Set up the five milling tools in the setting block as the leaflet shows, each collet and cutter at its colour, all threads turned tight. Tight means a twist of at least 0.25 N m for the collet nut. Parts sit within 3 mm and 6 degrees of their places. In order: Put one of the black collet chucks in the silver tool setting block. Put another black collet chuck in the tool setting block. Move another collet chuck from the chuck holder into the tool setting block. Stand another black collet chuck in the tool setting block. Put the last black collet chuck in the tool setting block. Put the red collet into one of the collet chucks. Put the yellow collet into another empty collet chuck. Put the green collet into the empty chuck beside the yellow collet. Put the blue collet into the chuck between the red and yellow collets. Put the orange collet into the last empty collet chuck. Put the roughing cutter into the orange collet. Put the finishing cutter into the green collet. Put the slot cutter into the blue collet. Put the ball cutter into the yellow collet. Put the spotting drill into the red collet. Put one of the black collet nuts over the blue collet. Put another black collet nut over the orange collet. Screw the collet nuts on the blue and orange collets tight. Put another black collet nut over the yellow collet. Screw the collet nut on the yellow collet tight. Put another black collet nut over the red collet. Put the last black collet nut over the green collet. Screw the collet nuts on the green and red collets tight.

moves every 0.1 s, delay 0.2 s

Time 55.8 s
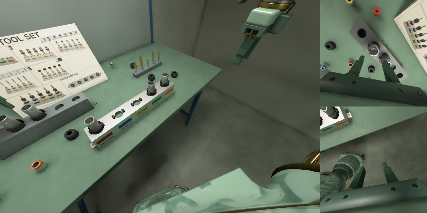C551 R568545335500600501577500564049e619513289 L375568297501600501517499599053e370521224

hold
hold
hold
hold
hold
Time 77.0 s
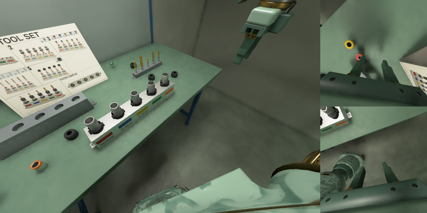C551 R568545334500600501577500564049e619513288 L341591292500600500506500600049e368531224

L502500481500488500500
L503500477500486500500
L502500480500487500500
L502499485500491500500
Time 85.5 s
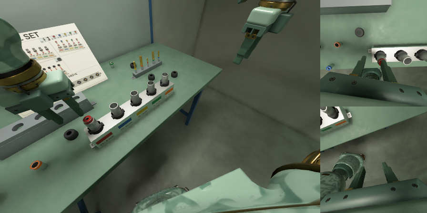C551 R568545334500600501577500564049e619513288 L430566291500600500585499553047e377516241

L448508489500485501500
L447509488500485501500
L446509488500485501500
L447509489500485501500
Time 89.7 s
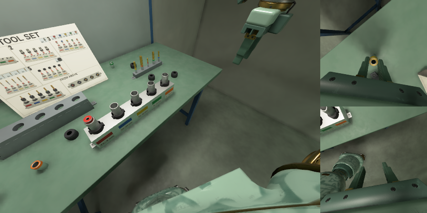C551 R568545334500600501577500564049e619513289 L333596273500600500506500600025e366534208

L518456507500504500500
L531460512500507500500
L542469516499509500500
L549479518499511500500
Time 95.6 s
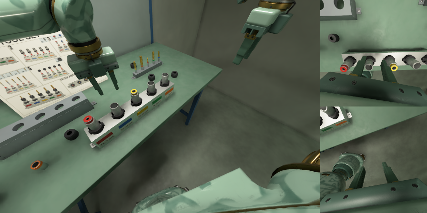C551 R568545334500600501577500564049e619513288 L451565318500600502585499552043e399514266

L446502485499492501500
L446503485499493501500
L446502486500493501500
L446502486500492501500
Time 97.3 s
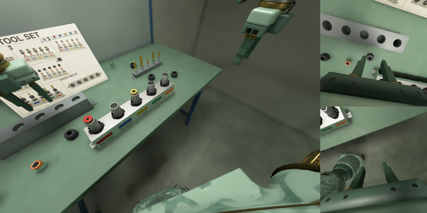C551 R568545334500600501577500564049e619513289 L403567306500600500571500571043e376518239

B507493496
B510491494
B511489493
B513487493
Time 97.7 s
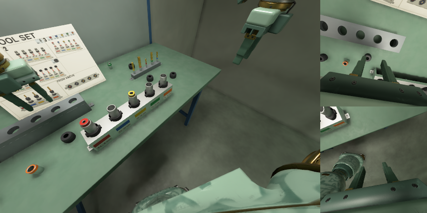C551 R568545334500600501577500564049e620513289 L403567306500600501571500571043e376518240

B515486492
B516485491
B517483490
B519481489
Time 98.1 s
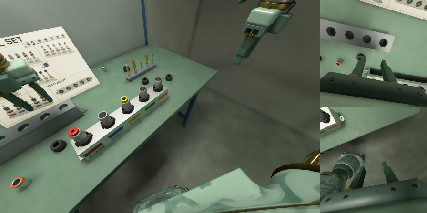C551 R568545334500600501577500564049e620513289 L403567306500600500571500571043e376518240

B521480488
B522480487
B522479487
B523477487
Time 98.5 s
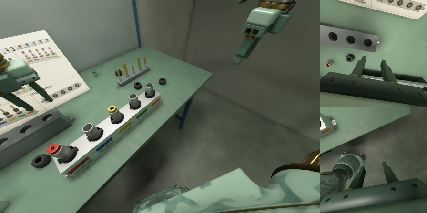C551 R568545334500600501577500564049e620513289 L403567306500600500571500571043e376518241

B524476486
B525476485
B526475485
B526475485
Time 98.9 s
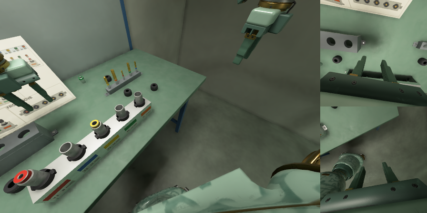C551 R568545334500600501577500564049e620513290 L403567306500600500571500571043e376518241

B526475485
B526475485
B526475485
B526475485
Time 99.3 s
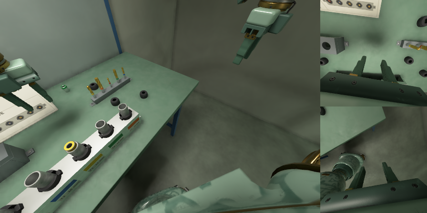C551 R568545334500600501577500564049e620513290 L403567306500600500571500571043e376518241

B525475486
B525476486
B524476486
B523477486
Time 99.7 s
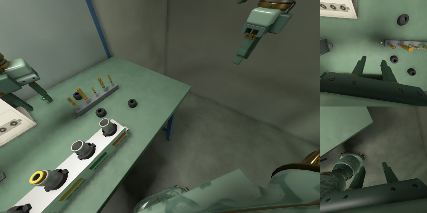C551 R568545334500600501577500564049e620513290 L403567306500600500571500571043e376517241

B523478487
B522479487
B520480488
B519482489
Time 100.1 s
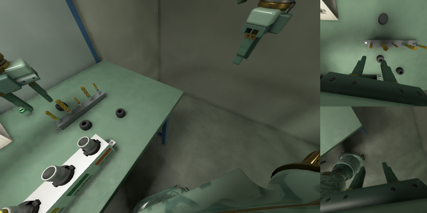C551 R568545334500600501577500564049e620513289 L403567306500600500571500571043e376517241

L500499499 B518483490
B517484491
B515486492
B513488492
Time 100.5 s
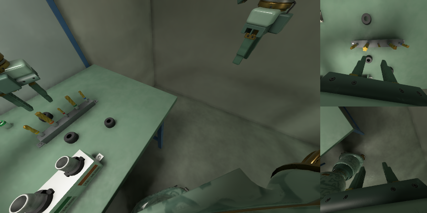C551 R568545334500600501577500564049e620513289 L403567306500600500571500571043e376517240

B511489493
B509491495
B508493496
B506494496
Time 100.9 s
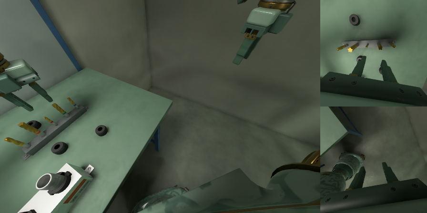C551 R568545334500600501577500564049e619513289 L403567306500600500571500571043e376517239

B504496498
hold
hold
L489503496500496500504
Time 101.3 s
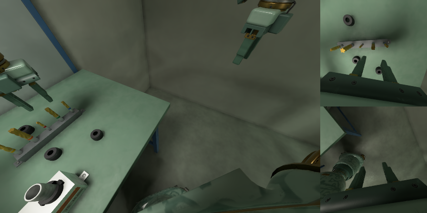C551 R568545334500600500577500564049e619513288 L403567306500600500571500571043e375517239

L479506494500492500500
L465511490500488500500
L455514487500484500500
L450516485500481500500
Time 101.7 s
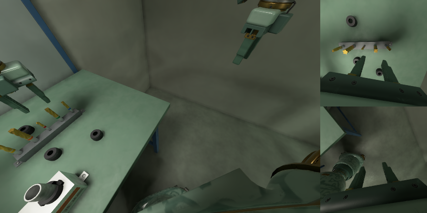C551 R568545334500600501577500564049e619513288 L397569305500600500565500576047e373520234

L449516486500481500500
L449516486500482501500
L449516486500481501500
L449516485500481501500
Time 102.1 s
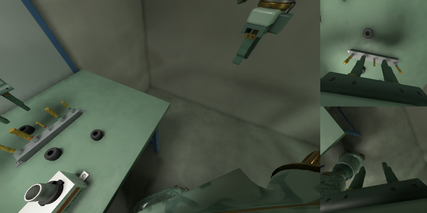C551 R568545334500600501577500564049e619513289 L376576300500600500543500590047e369525226

L449516485500481501500
L449516486500482501500
L449515486500482500500
L450515486500482501500
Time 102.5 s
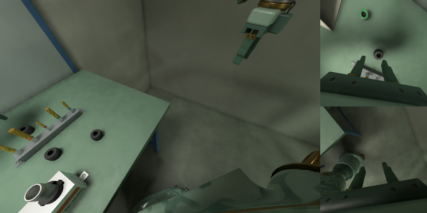C551 R568545334500600501577500564049e619513289 L354583294500600500516500599047e368529222

L452515487500482501500
L461512489501485501500
L472508493501490501500
L485503497500495501500
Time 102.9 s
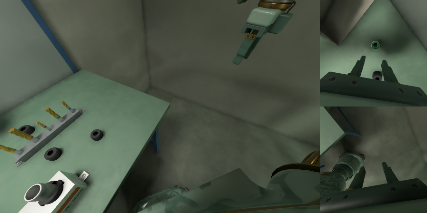C551 R568545334500600501577500564049e619513289 L333590288501600500489500599047e368532225

hold
L500499500500500501500
hold
hold
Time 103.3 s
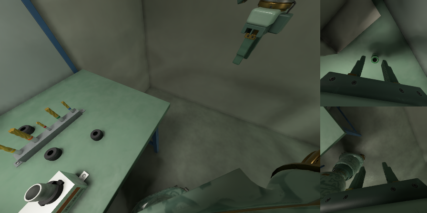C551 R568545334500600501577500564049e619513288 L327592287500600500483500598047e369533227

hold
hold
L501504502
L502509503
L502512503
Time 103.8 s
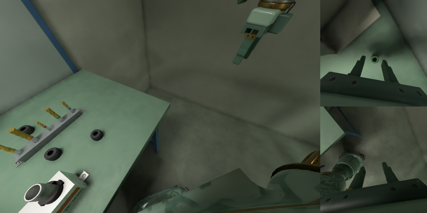C551 R568545334500600501577500564049e619513289 L327592288500600500483500599047e369533227

L501511502
L500506501
hold
hold
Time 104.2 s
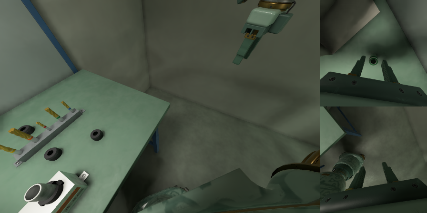C551 R568545334500600501577500564049e619513289 L328597289500600500483500599047e369535229

L500500499500500500460
L500500499500500500460
L500499499500500500460
L501499500501500500490
L501499500501500500490
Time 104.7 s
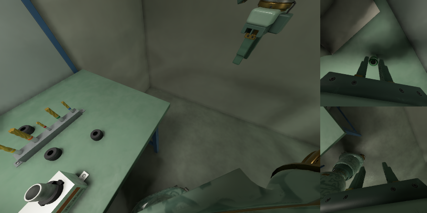C551 R568545334500600501577500564049e619513289 L328597289500600500483500599025e369535229

L500499499500500500490
hold
hold
hold
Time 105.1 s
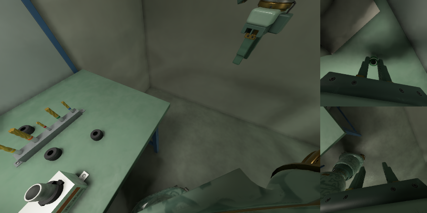C551 R568545334500600501577500564049e619513289 L328597288500600501483499598025e369535228

hold
L501488500
L501474500
L503459500500501500500
L507450500500502500500
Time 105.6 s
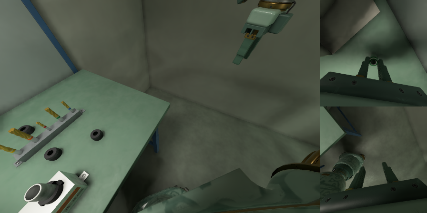C551 R568545334500600501577500564049e619513288 L328594289500600501483499599025e369533228

L517448501500505500500
L530454501499509499500
L543467502499513499500
L552479503500515499500
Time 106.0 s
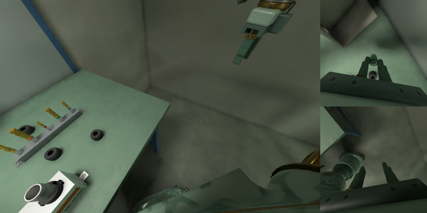C551 R568545334500600501577500564049e619513289 L333573289499600501488499599025e369524224

L557488503500517499500
L559493503499517499500
L559495503499518499500
L559496503500518499500
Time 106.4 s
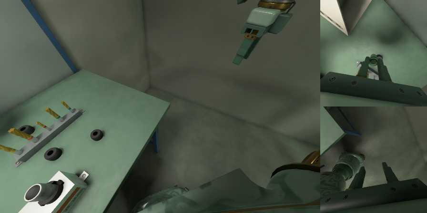C551 R568545334500600501577500564049e619513289 L355565290499600501511499599025e368522218

L560496502500518499500
L560496502500517499500e503493508
L559495503500517499500e504492513
L559495503500518499500e506491518
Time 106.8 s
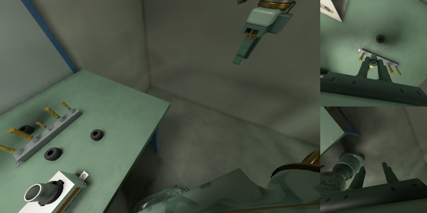C551 R568545334500600501577500564049e619513289 L379564291499600501536500593025e369520220

L560496503500518499500
L560495503500518499500
L559495503499518499500
L559496502500518499500
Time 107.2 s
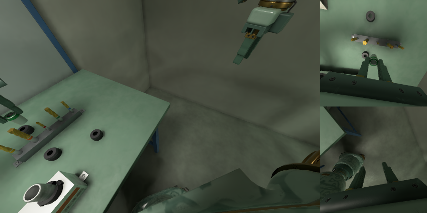C551 R568544334500600501577500564049e619513288 L404562292499600501558500581025e372516228

L560496502500518499500
L560496503500518499500
L560496503500518499500
L559496503500517499500
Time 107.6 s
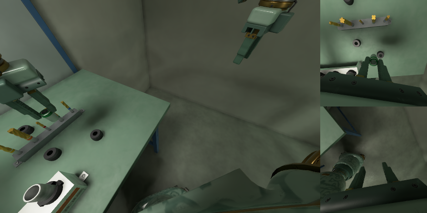C551 R568544334500600501577500564049e619513288 L428560293499600500577501563025e379512243

L559496502500517499500
L557496502500517499500
L547496502500514499500
L534497501500510499500
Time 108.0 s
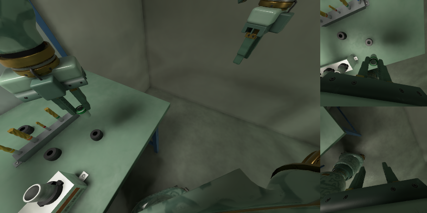C551 R568544334500600501577500564049e619513288 L453559294499600501591501542025e393508258

L519499500500506499500
hold
hold
hold
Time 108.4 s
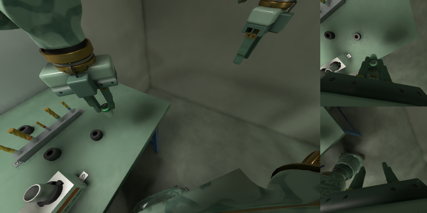C551 R568544334500600501577500564049e619513288 L465558294499600500595501530025e399507263

hold
hold
B500499505
B500498515
B499497525
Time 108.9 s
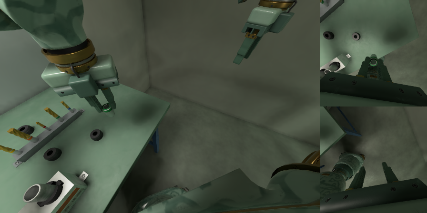C551 R568544334500600501577500564049e619513288 L465558294499600500595500530025e399507263

B498496535
B498495545
B498494554
B498493562
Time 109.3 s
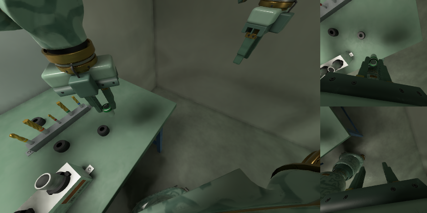C551 R568544334500600501577500564049e619513289 L465558294499600500595501530025e399507263

B498492569
B497491574
B497491578
B497491580
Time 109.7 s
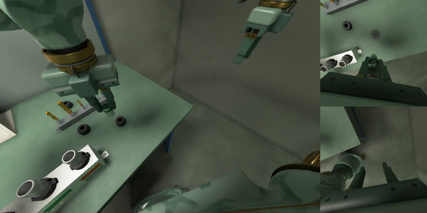C551 R568544334500600500577500564049e619513288 L465558294499600500595500530025e399507263

B497491581
B497491581
B497491580
B497491577
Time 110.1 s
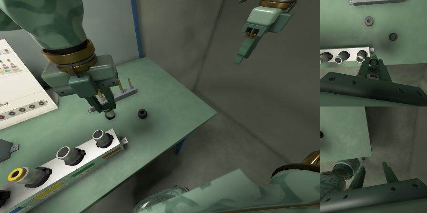C551 R568544334500600500577500564049e619513288 L465558294499600500595500530025e399507263

B498491572
B498492565
B498493558
B498495550
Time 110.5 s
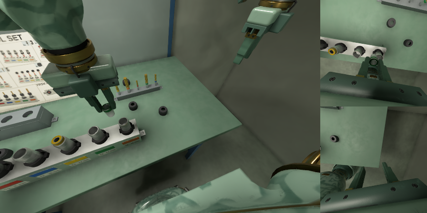C551 R568544334500600500577500564049e619512288 L465558294499600500595500530025e399507263

B498496540
B499496530
B499497521
L501499500
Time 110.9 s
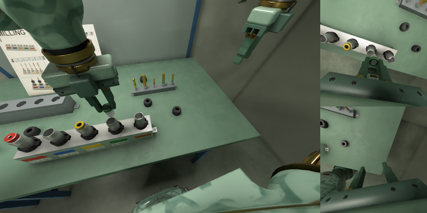C551 R568544334500600501577500564049e619513289 L465558294500600501595500530025e399507263

hold
hold
hold
L500503500
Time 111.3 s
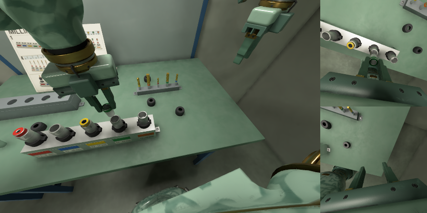C551 R568544334500600501577500564049e619513288 L465558294499600500595500530025e399507263

L500506500
L500508500
L500508500
hold
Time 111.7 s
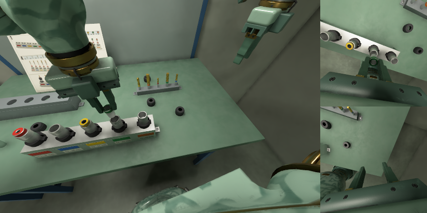C551 R568544334500600501577500564049e619513288 L465560294499600500595501530025e399508264

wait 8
L500500499
L499500499
hold
hold
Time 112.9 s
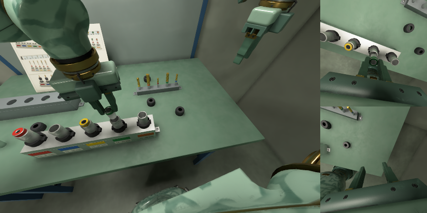C551 R568544334500600501577500564049e619513288 L465562294499600500595500530025e399509264

hold
L500505499
L500512500
L500516500
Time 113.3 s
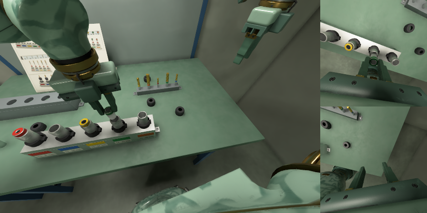C551 R568544334500600501577500564049e619513288 L464562294499600500595500530025e398510264

L500517500
L500517499
L500515499
L500508499
